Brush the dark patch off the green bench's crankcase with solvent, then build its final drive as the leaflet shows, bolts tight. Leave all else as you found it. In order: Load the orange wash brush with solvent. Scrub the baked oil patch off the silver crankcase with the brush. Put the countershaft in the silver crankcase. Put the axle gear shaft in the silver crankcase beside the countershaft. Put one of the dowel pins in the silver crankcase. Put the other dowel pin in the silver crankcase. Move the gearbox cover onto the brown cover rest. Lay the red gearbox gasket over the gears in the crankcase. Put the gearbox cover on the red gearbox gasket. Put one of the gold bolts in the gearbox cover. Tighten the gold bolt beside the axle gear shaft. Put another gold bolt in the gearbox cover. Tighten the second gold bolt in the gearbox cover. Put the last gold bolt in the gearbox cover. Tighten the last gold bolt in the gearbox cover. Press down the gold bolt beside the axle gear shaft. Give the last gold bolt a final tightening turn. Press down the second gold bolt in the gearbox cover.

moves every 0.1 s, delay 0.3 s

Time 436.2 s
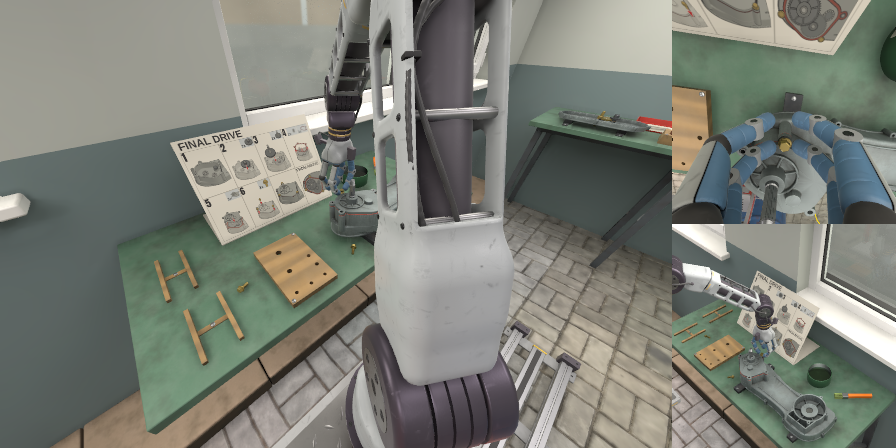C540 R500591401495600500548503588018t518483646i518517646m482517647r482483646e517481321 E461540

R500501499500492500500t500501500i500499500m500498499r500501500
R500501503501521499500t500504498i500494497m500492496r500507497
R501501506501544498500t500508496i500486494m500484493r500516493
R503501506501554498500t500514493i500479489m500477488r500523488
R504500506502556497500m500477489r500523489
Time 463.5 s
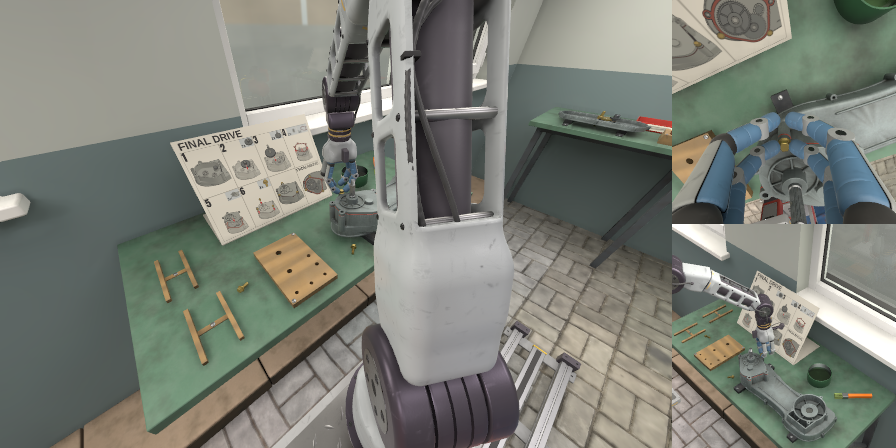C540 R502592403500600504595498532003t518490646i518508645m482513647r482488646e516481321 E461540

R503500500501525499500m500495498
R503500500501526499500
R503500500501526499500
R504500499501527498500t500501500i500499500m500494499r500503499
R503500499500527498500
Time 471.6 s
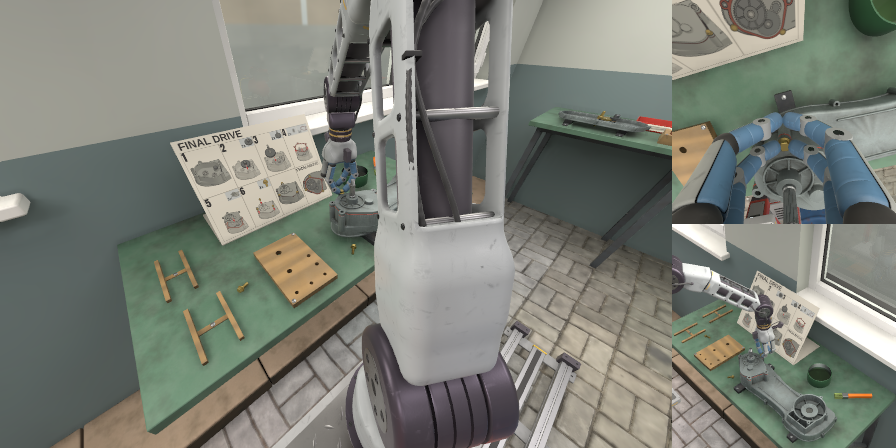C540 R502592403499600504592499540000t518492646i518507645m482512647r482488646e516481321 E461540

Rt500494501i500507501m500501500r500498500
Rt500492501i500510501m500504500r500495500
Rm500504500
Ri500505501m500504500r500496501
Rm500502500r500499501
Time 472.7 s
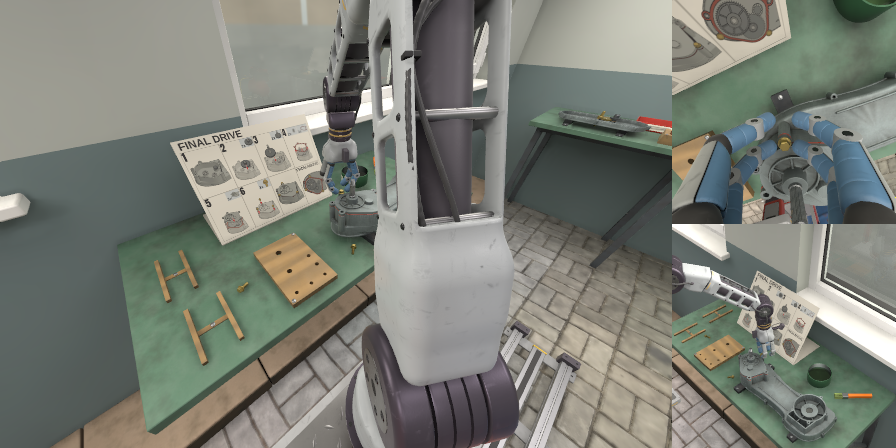C540 R502591403500600504595499531018t518483647i518517647m482517647r482483647e516481321 E461540

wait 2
R497500498500480501500
R495500497499459502500
R495500496498451502500
R496500496498451502500
R497500494498451502500
R498501494499455502500t500502500i500498500m500498500r500503500
R498501496499472502500t500505500i500495500m500495500r500506500
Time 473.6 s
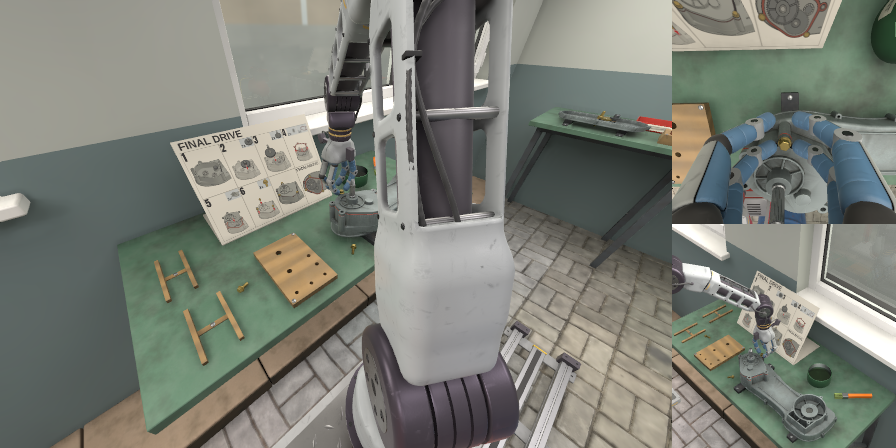C540 R501591402496600502570501571018t518483647i518517647m482517647r482483647e517481321 E461540

R499500499499489501500t500505500i500495500
Rt500505500i500495500m500495500r500505500
Rt500502499i500496499m500497499r500504498
Rt500504499i500494498m500494498r500507498
R501501500500503500500t500501500i500499500m500498500r500501500
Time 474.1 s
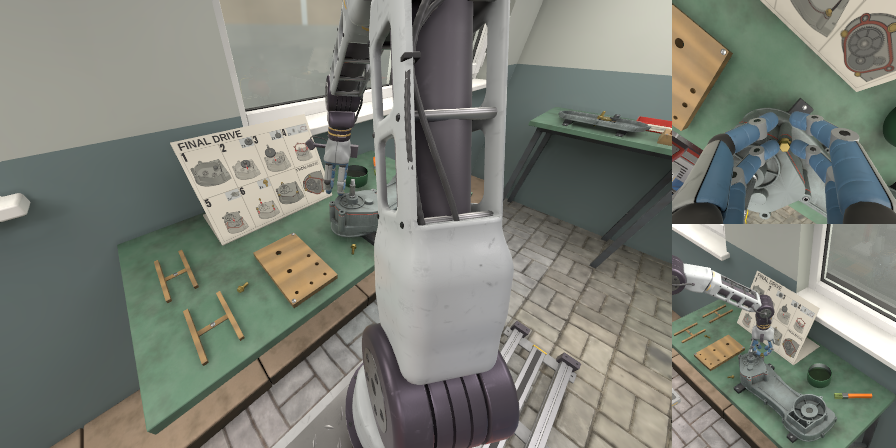C540 R499591400493600496516505599010t518487647i518513647m482514647r482487647e517482322 E461540

R501500501501512499500
R501500503501522499500t500499501m500498501
R501501504501527499500m500499500
R502501504501529499500
R502501503501529499500
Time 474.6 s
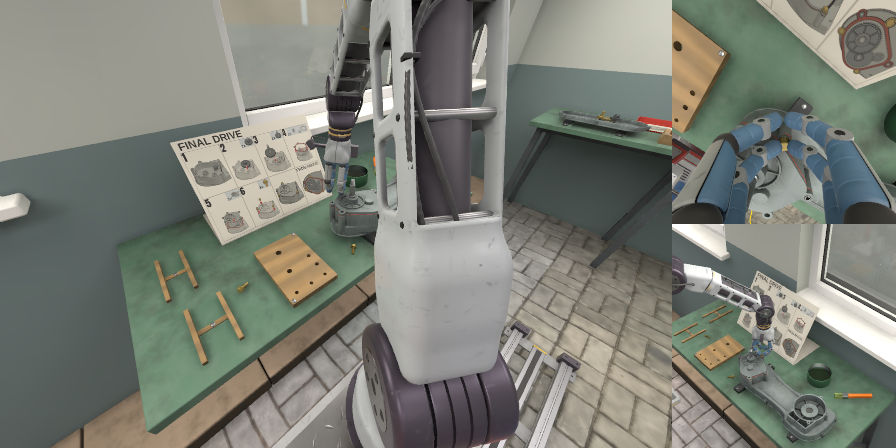C540 R499591400494600497523504597002t518491646i518509646m482511647r482490647e517482322 E461540

R502501503501528499500
R502501503501528499500
R503501502501528498500
R503500502501528498500
R503500502501528499500r500502499
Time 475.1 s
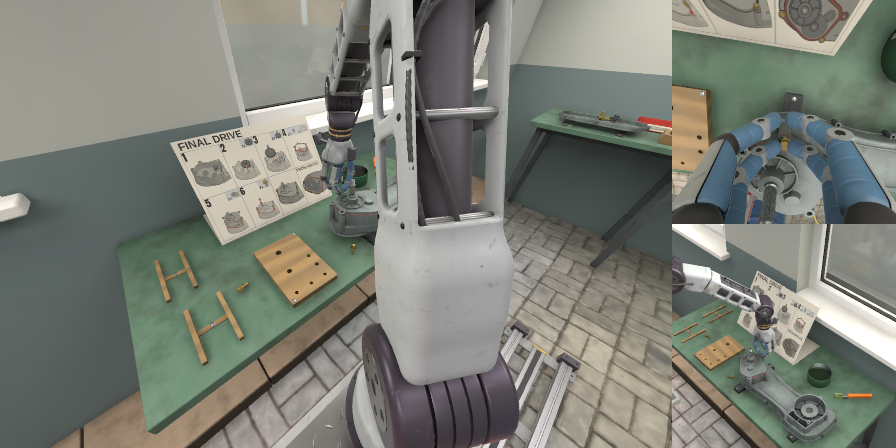C540 R500591402496600502568502573004t518490647i518510647m482511647r482489647e517481321 E461540

R503500501501528499500m500497499
R504500501501528499500m500496499
R504500501501528498500r500503499
R504501500501527498500
R502500500501517499500
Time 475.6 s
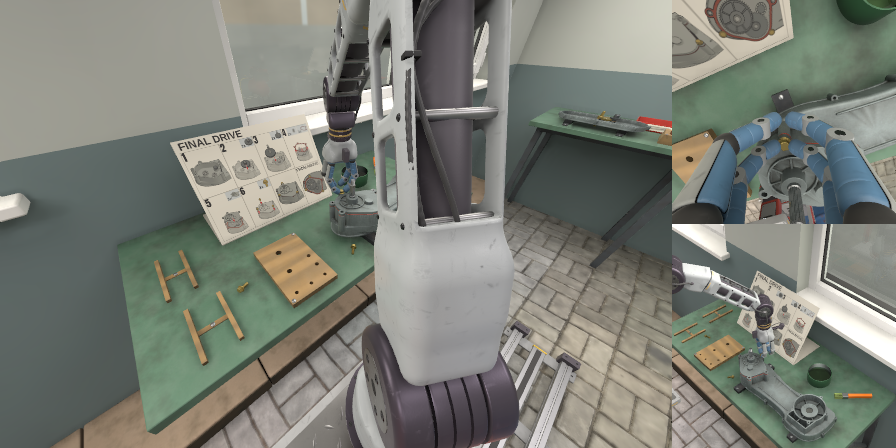C540 R503591403501600504597498524004t518490647i518510647m482513647r482488647e516481321 E461540

Rt500499500i500502500m500500499r500499500
Rt500495500i500505500m500504500r500495500
Rt500493500i500507500m500507499r500492500
Rm500507500
Rm500504500r500497500
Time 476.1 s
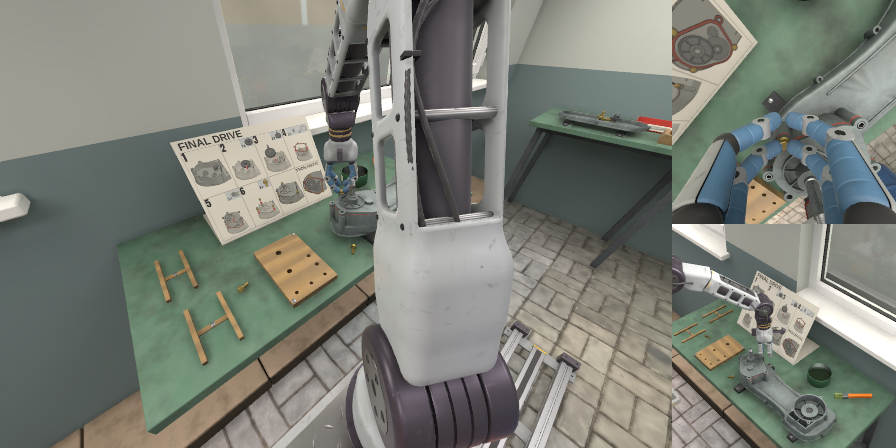C540 R504591403504600505600496493004t518490647i518510647m482511647r482489647e516481321 E461540

hold
hold
Rm500499500
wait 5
R497500500499477501500
R493499499498453502500
R493499498498443503500
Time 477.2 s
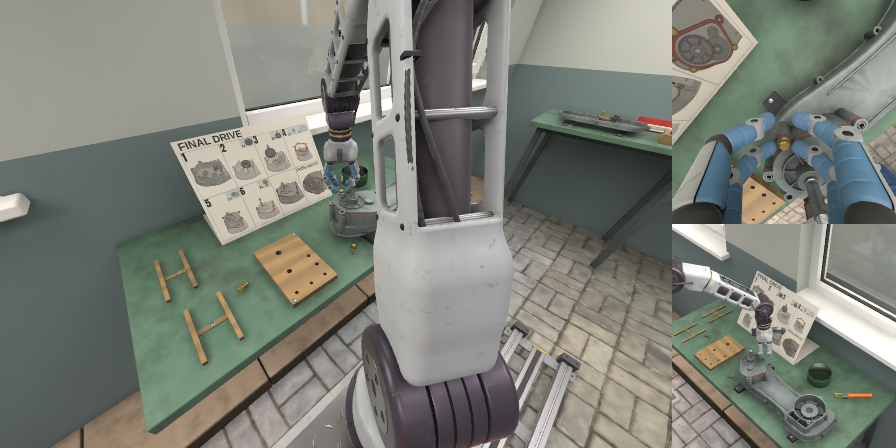C540 R504592403504600505600496493018t518483647i518517647m482517646r482483647e516481321 E461540

R493500496498443503500
R494501494498443503500
R496501494498447503500t500502500i500498500m500499500r500502500
R498501497499466502500t500506500i500495500m500495500r500505500
Ri500495500r500505500
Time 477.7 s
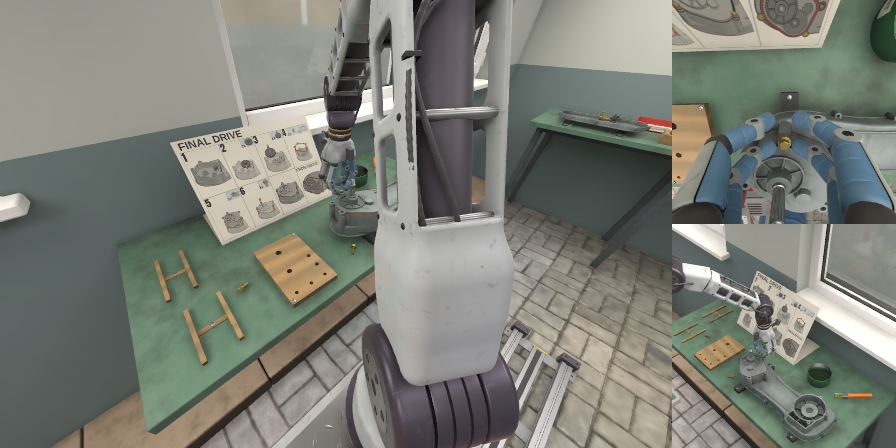C540 R500591402496600502570501572018t518483647i518517647m482517646r482483647e516481321 E461540

R500500499500498500500t500505500i500495500m500495500r500505500
Rt500502499i500497499m500498499r500503499
Rt500504498i500494498m500494498r500506498
R500500501500502500500t500501500i500499500m500498500r500502500
R501500502500513500500t500500501m500498501
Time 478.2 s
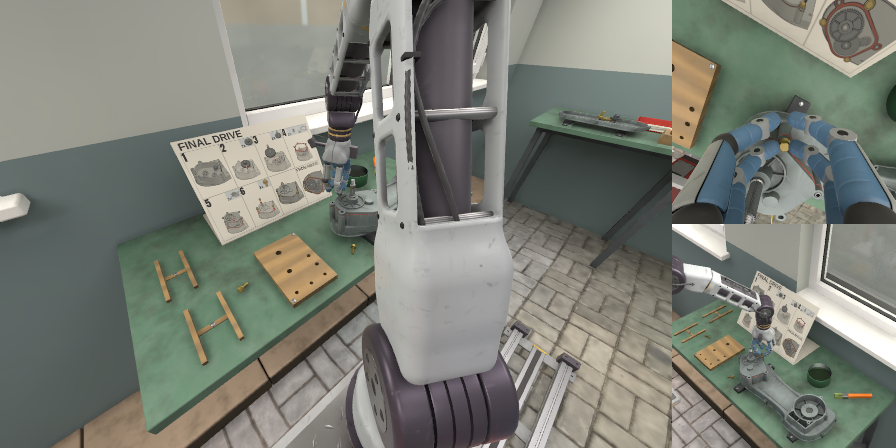C540 R499592400494600499535503593006t518489647i518512647m482512647r482488647e517482321 E461540

R502500503501525499500m500497500r500503500
R503500503501530498500t500499500m500498500r500502500
R502501503501531498500r500501500
R503501503501531499500
R503500503501529499500
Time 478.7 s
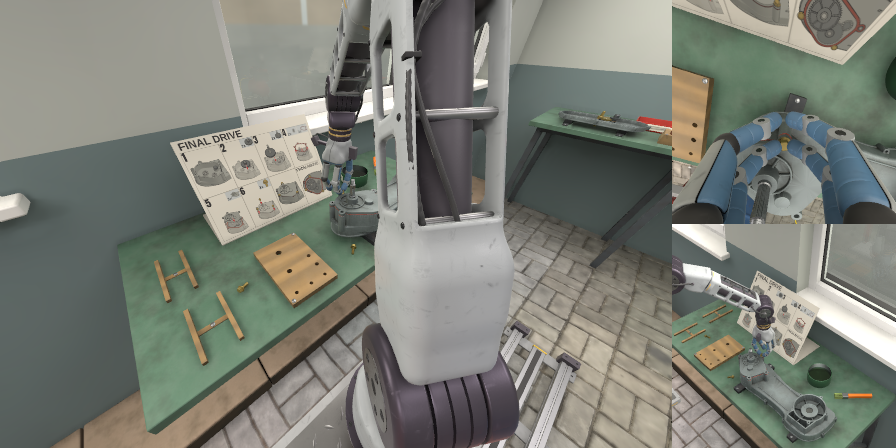C540 R500591401495600501557502582004t518490647i518510646m482511647r482489647e517481321 E461540

R502500502501518499500
Rt500498500i500502500m500500499r500499499
R500500500500501500500t500495500i500505500m500504499r500496499
Rt500493500i500507500m500506499r500494499
Rt500495500m500506499r500493499
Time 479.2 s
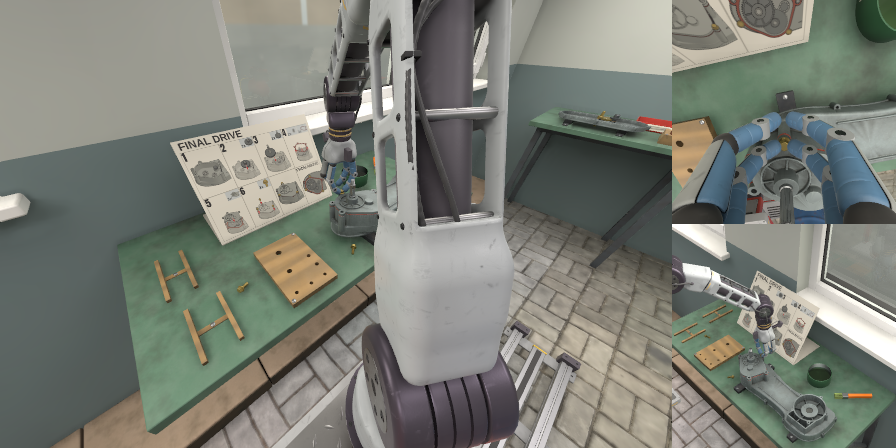C540 R502591403498600504587500549005t518490646i518510647m482512647r482488647e516481321 E461540

Rm500504500r500497500
Rm500501500
hold
hold
Rr500501500
hold
